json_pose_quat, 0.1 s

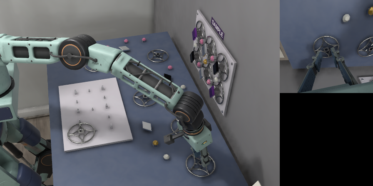R 685 -355 51, 26 8 -96, -29 96 0, 33. Base. Camera 339 -1037 1010, 15 73 -67, 98 -22 -1
{"arm": {"position": [0.685, -0.355, 0.051], "rotation": [0.138, -0.148, 0.979, 0.021], "gripper": 0.033}, "base": [0.000, 0.000, 0.000]}

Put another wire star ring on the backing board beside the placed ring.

{"arm": {"position": [0.686, -0.356, 0.051], "rotation": [0.140, -0.148, 0.979, 0.021]}}
